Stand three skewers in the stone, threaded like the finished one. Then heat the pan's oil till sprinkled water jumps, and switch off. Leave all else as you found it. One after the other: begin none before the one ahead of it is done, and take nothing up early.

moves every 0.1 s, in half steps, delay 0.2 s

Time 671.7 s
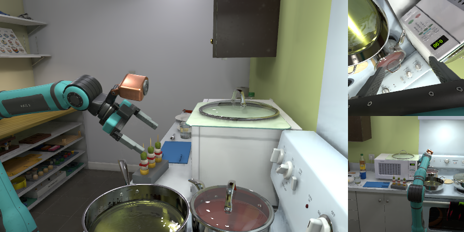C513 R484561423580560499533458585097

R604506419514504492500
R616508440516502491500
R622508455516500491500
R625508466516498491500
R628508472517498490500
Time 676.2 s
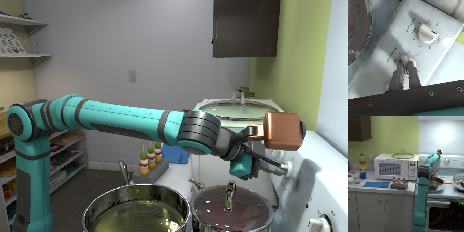C513 R566569391588545514525430567011

R499496503494498501500
R499496503486498502500
R499496503477496503500
R499496503468494506500
R499496503461494506500
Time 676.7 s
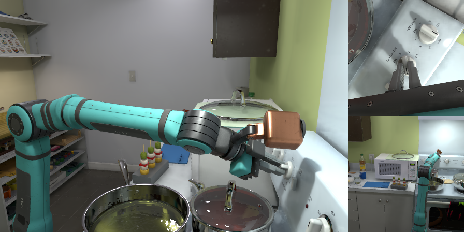C513 R566569391587547512525434571011

R499496503458492508500
R499496503455492507500
R499496503455492507500
R499496503455492507500
R499496503458492508500
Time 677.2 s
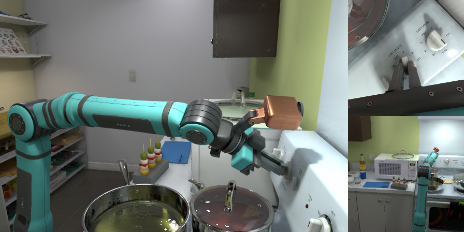C513 R566569391584553503524457587011

R499496503459492507500
R499496503463492505500
R499496503469494505500
R499496503476496504500
R499496503483496501500
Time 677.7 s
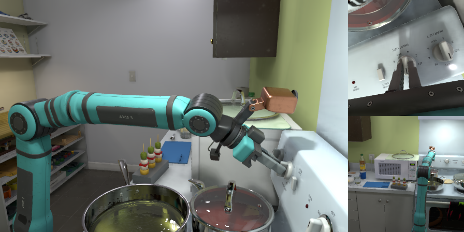C513 R566569391581557489520491598011

R499496503489498500500
hold
hold
hold
R499496503497500499529
